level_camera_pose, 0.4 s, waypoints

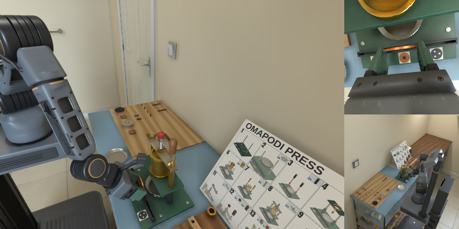R -93 505 399, 56 77 31, 48 0 -88, 59. Base. Camera 557, 2 49 87, 100 -5 0
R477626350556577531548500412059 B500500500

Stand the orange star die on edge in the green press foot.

R477629350556577531548500412049
